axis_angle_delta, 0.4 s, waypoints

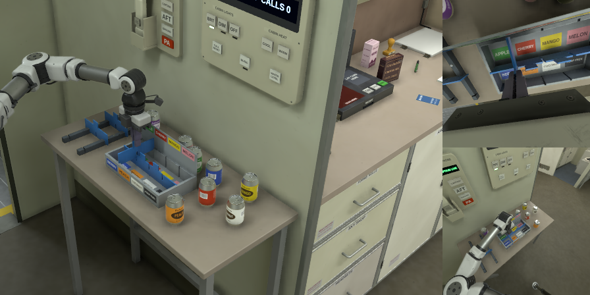R 704 -69 105, 1 1 -100, 14 -99 0, 3. Base. Camera 5 -1488 1152, 49 67 -56, 82 -57 4

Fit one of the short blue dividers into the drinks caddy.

position: 0.0 0.0 -1.5; rotation: -0.08 1.00 -0.02 0.5; gripper: 0.0
base: 0.0 0.0 0.0
